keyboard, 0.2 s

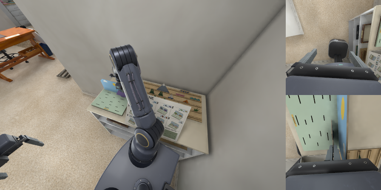R -173 642 553, 0 100 0, 34 0 94, 2. L -459 436 35, 0 100 0, 53 0 85, 110. Base. Head -58 52. Camera 1589, 0 79 62, 100 0 0

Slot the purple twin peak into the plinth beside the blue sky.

R> d1 f2 w1 x1
